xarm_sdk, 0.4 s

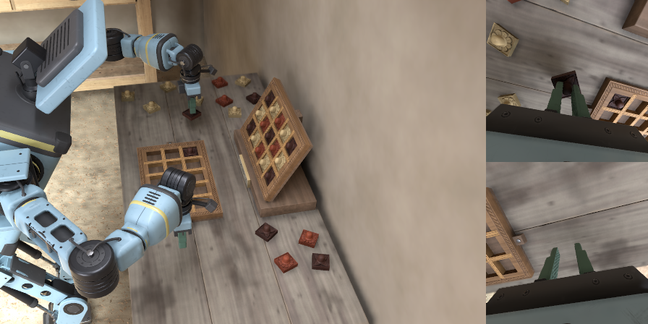R 468 -305 82, 0 -1 -100, 0 -100 1, 30. L 587 288 91, 1 0 -100, 5 -100 0, 18. Base. Camera 385 -1309 1238, 18 73 -66, 98 -22 3
right.set_servo_cartesian([468.2, -305.3, 81.6, 179.6, 0.3, 0.0])
right.set_gripper_position(233)
left.set_servo_cartesian([586.7, 287.8, 91.3, -179.8, -0.5, 3.1])
left.set_gripper_position(135)
base.move(0.0, 0.0, 0.0)

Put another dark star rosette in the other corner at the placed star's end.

right.set_servo_cartesian([468.4, -305.3, 81.5, 179.6, 0.3, 0.0])
left.set_servo_cartesian([521.6, 219.9, 91.7, -180.0, 0.0, -10.6])
left.set_gripper_position(1)
